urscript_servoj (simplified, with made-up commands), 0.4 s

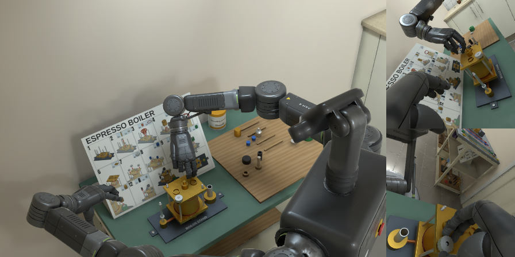R joints 86 22 -89 54 124 -94 -103, 509 -112 157, -3 3 -100, -71 71 4, 20, tips 15 29 124, 24 65 125, 6 63 125, -10 40 66, -21 39 60. L joints 78 22 -45 31 103 -99 -88, 596 195 208, -4 -28 -96, 10 95 -28, 96, tips 15 12 123, 21 -106 124, 4 -106 125, -13 -107 122, -28 -104 102. Torso joints 291. Base. Camera -147 727 1281, 45 -60 -66, -83 -56 -6
right: servoj([1.5002, 0.3806, -1.5548, 0.9473, 2.1683, -1.6412, -1.7932])
right: rq_move(202)
right: set_thumb([0.015, 0.029, 0.124])
right: set_index([0.024, 0.065, 0.125])
right: set_middle([0.006, 0.063, 0.125])
right: set_ring([-0.010, 0.040, 0.066])
right: set_little([-0.021, 0.039, 0.060])
left: servoj([1.3552, 0.3900, -0.7821, 0.5411, 1.7962, -1.7193, -1.5278])
left: rq_move(0)
left: set_thumb([0.015, 0.012, 0.123])
left: set_index([0.021, -0.106, 0.124])
left: set_middle([0.004, -0.106, 0.125])
left: set_ring([-0.013, -0.107, 0.122])
left: set_little([-0.028, -0.104, 0.102])
set_torso([0.291])
set_base([0.000, 0.000, 0.0000])

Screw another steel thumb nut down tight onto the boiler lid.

right: servoj([1.4832, 0.5048, -1.5298, 1.1325, 2.1544, -1.4349, -1.5198])
right: rq_move(247)
right: set_thumb([0.016, 0.036, 0.122])
right: set_index([0.023, 0.061, 0.124])
right: set_middle([0.006, 0.060, 0.124])
right: set_ring([-0.010, 0.040, 0.065])
right: set_little([-0.021, 0.039, 0.059])
left: servoj([1.3535, 0.3918, -0.7818, 0.5470, 1.7966, -1.7182, -1.5244])
